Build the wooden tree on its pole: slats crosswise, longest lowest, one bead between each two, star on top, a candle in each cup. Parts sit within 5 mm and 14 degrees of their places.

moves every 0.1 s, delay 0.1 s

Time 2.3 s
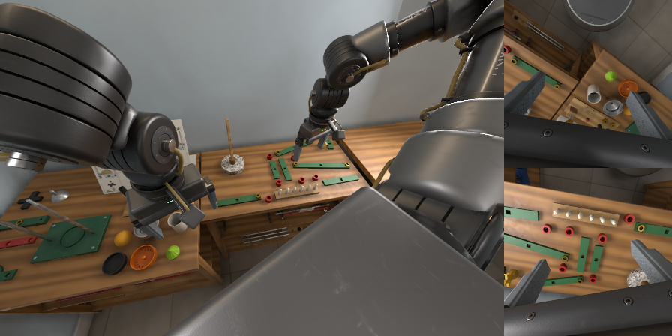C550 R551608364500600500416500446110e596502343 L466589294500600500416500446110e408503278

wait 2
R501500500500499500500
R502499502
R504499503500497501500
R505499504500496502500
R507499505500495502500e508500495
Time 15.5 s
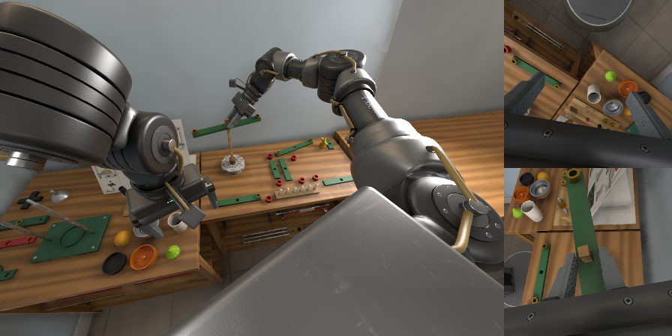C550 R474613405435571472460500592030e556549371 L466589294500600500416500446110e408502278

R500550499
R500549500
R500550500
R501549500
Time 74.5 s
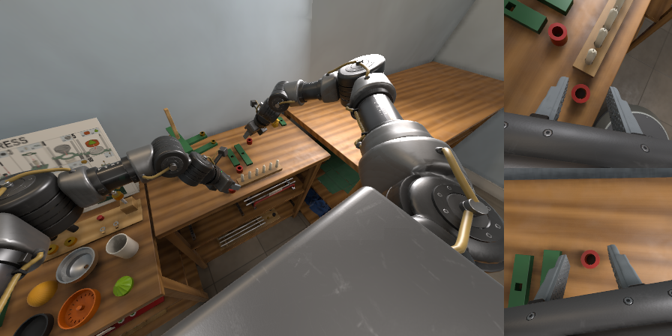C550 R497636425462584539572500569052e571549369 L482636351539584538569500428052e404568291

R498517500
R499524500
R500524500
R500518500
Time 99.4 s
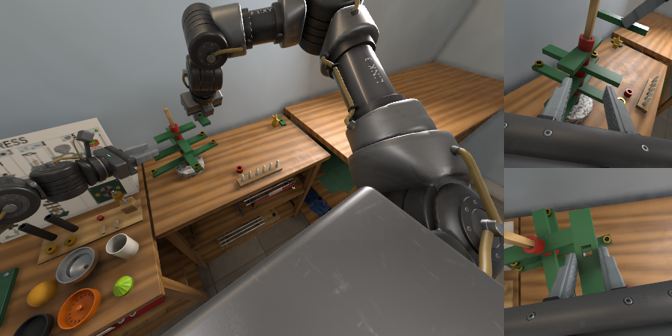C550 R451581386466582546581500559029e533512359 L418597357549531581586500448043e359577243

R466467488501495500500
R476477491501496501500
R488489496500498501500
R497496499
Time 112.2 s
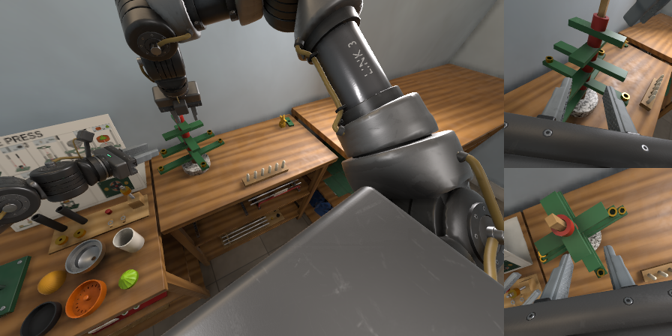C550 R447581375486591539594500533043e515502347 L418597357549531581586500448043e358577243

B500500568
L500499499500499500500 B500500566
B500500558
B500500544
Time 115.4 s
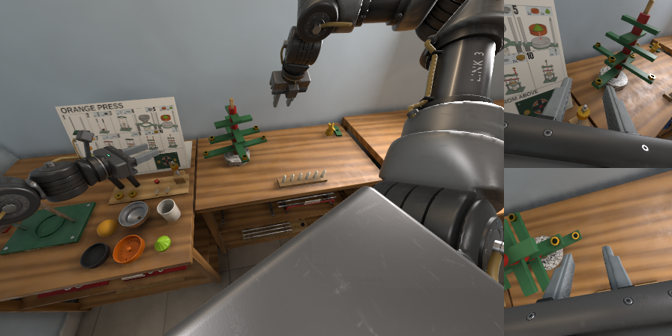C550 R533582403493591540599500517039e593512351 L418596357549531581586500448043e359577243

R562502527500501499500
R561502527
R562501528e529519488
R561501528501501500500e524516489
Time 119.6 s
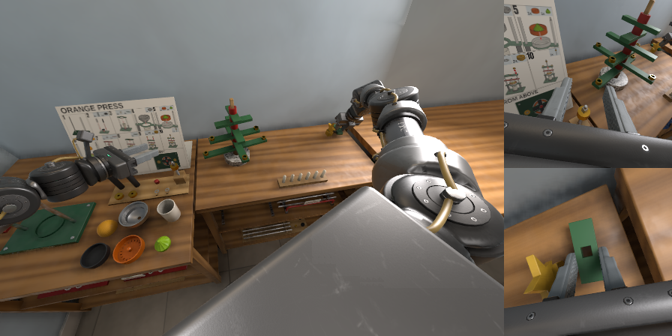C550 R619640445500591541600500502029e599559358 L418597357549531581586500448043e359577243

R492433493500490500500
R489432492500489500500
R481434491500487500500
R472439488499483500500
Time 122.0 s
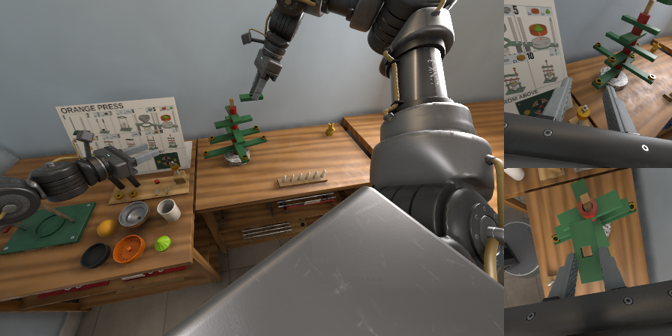C550 R496573397461592489472500596029e565513361 L418597357549531581586500448043e359577243

R483496493
hold
R501499500500500501500
hold
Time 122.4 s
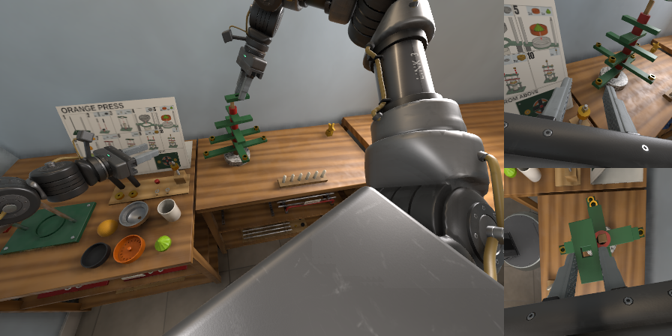C550 R489571395462591485463500593029e561512361 L418597357549531581586500448043e359577243

R500500500
R496501503
R491502508
R487503511
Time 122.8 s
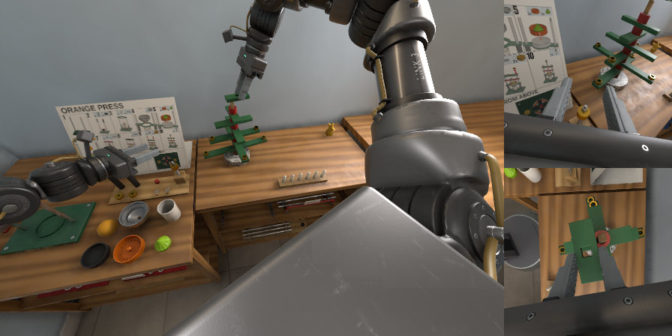C550 R488572396462591485463500593029e559512362 L418597357549531581586500448043e359577243

R487503511
R490504508
R496504504500500500500
R499504501
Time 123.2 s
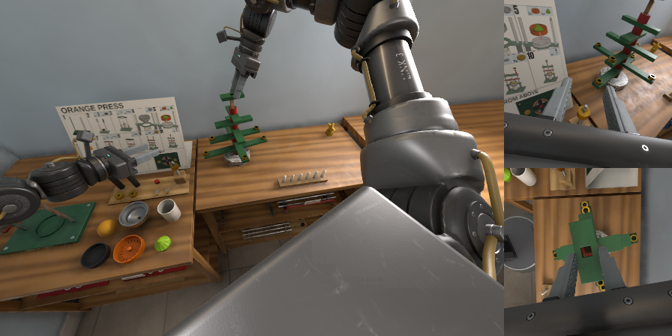C550 R484573399462591485463500593029e553513362 L418597357549531581586500448043e359577243

R501504500
hold
R500502500
hold
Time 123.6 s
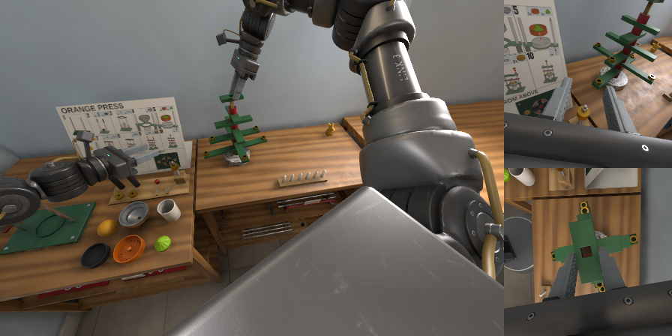C550 R484574400462591485463500593029e553513362 L418597357549531581586500448043e359577243

hold
R501510500
R501518500500500499500
R501521500
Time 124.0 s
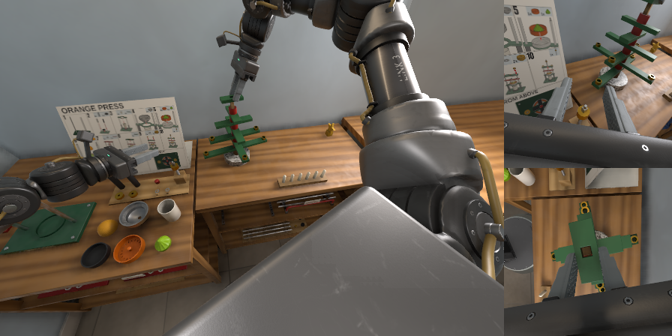C550 R484577400462591485463500593029e554515363 L418597357549531581586500448043e359577243

R501515501
R501508500
hold
hold
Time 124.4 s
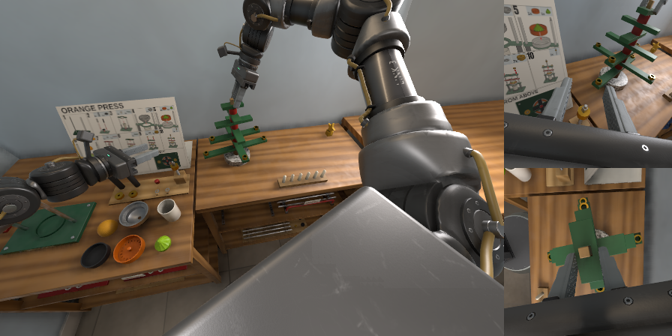C550 R484582399462591485463500593029e555518364 L418597357549531581586500448043e359577243

hold
R501500500500500500514
R502499501
hold
R501499500
hold
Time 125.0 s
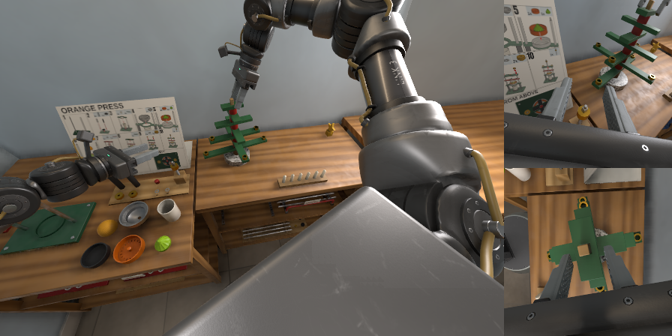C550 R484581400462591485463500593043e555518364 L418597357549531581586500448043e359577243

hold
R503495501500500500489
R509487503500501500500
R519487507500505500500
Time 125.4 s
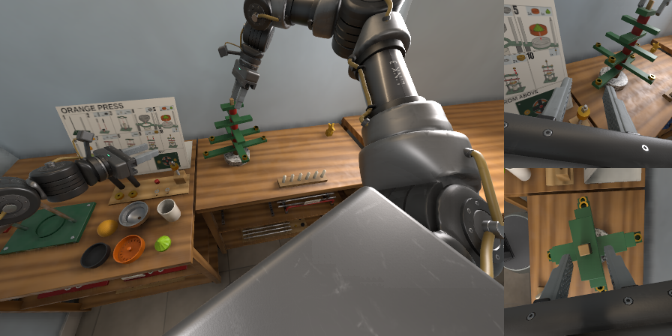C550 R485580400462591485463500593041e555516363 L418597357549531581586500448043e359577243

R531498511500512501500
R543512515499518501500
R552521519499522502500
R556524521500524502500e557521494
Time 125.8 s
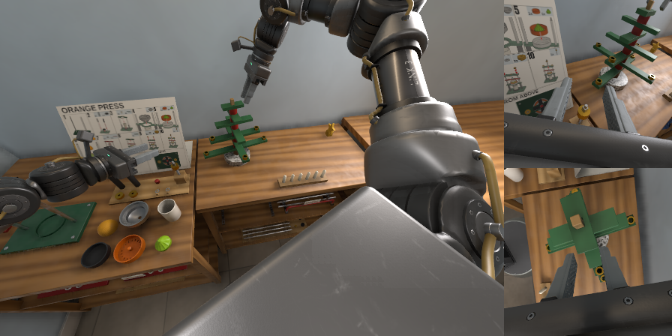C550 R498581405459591491480500598032e571521363 L418597357549531581586500448043e359577243

R557525521500524502500
R558524521500525502500
R558525521500525502500
R559525521501525502500
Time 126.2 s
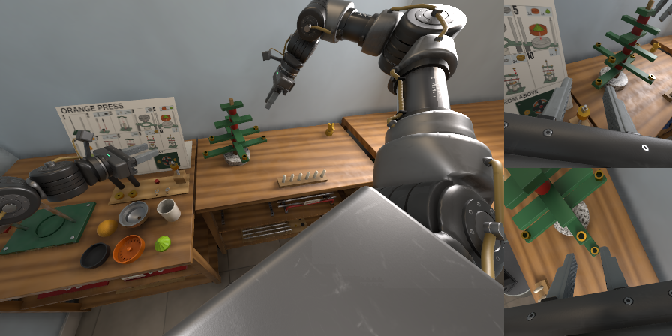C550 R524592414456589508518501598032e592530359 L418597357549531581586500448043e359577243

R559525521501525501500
R559525521501525501500
R558524521501525502500
R559525521501525502500
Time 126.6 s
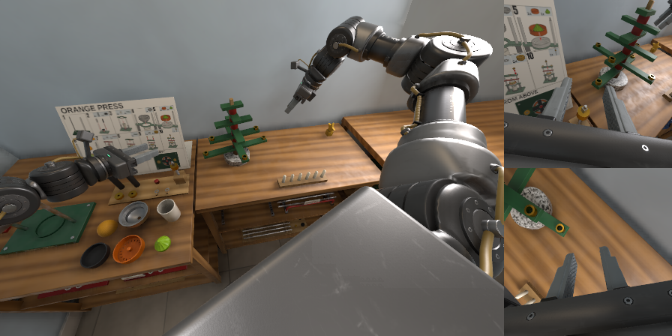C550 R547602422459588523550501586032e606539353 L418597357549531581586500448043e359577243

R560525521502525501500
R560525521502525501500e519512486
R559524520502525501500
R560524521502525501500
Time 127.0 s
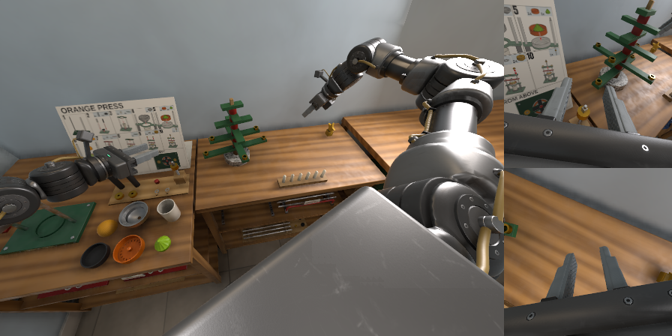C550 R571612431468587538577501564032e614545347 L418596357549531581586500448043e359577243

R560525520502525500500
R560524520502525500500
R558523519502524500500
R551520517502521500500
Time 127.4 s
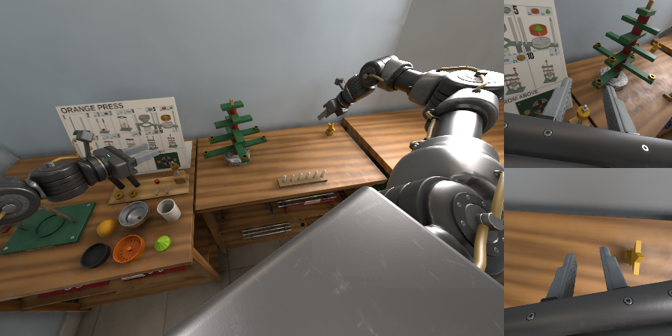C550 R595622439482586548594500535032e617549345 L418596357549531581586500448043e359577243

R538515513502516500500
R523509508502510500500
R510504503501504500500
hold
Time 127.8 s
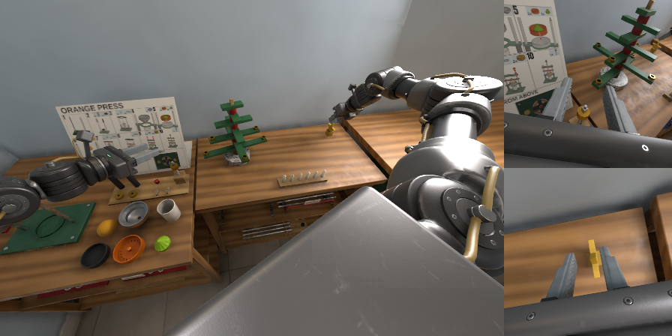C550 R606626442490585552598500520032e616551346 L418597357549531581586500448043e359577243

hold
hold
hold
R499511500500501500500
R499522500
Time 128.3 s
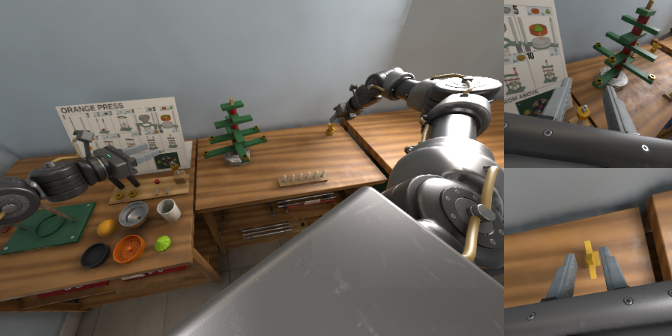C550 R606626442490585552598500520032e616552346 L418596357549531581586500448043e359577243

R499529499
R499528500
R500522500
R501515499500500500468
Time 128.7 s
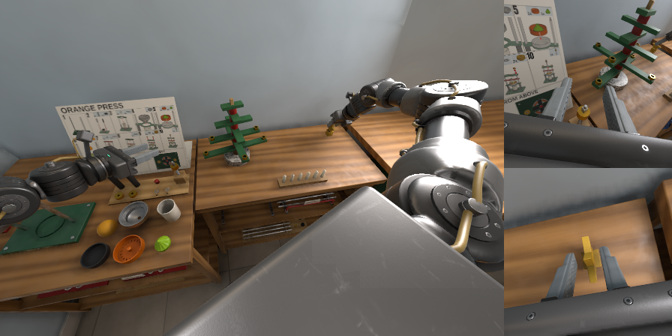C550 R606637442490585552598500519032e614555348 L418597357549531581586500448043e359577243

R500507499
hold
hold
hold
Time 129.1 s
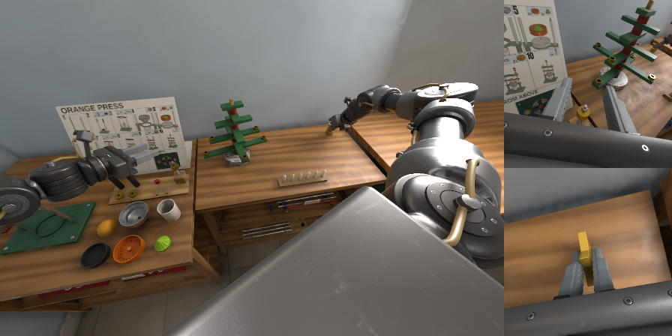C550 R606640442490585552598500519010e613556348 L418596357549531581586500448043e359577243

hold
R499497500
R497487499500499500500
R492476497500497500500
R478469492500491500500
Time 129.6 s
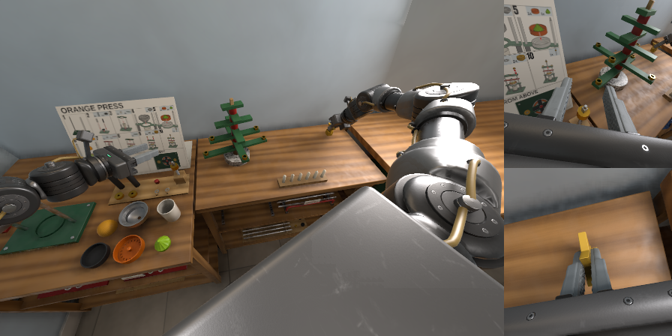C550 R605637442490585552598500520010e615554347 L418597357549531581586500448043e359577243

R463468487500484500500
R449467484500479500500
R444467481500476500500e504488496 Le500500500
R441466480500475500500
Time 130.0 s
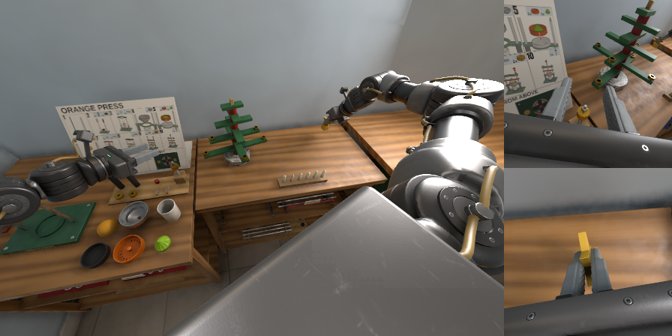C550 R590624437479585549591499541010e618550344 L418596357549531581586500448043e359577243

R441465479499474501500
R441465478499474500500
R441466479499475500500
R442466479499475500500
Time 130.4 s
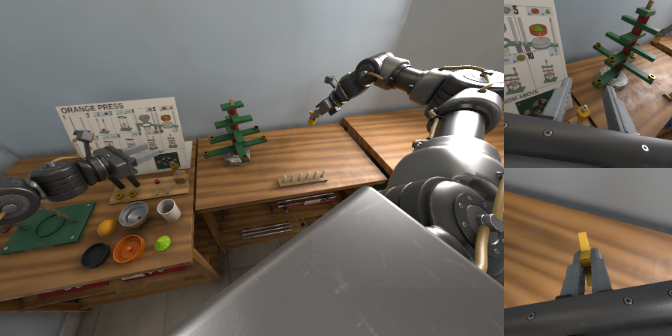C550 R564609428462585537569499572010e616546346 L418597357549531581586500448043e359577243

R442466478499475501500e480479514
R442465478500474501500
R442465478500475500500
R443465478500475500500
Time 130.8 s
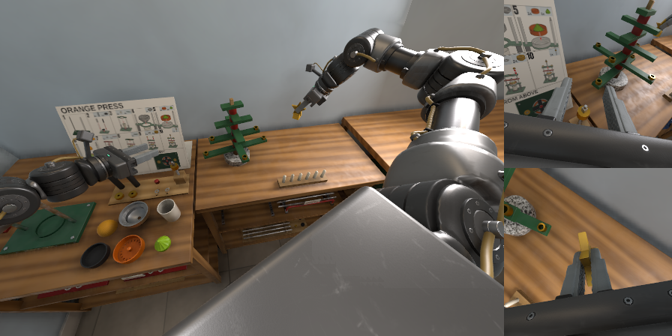C550 R544597420453585524544500590010e607538351 L418597357549531581586500448043e359577243

R444466478499475500500
R444466478499475500500
R444466478500475500500
R445466478500475500500
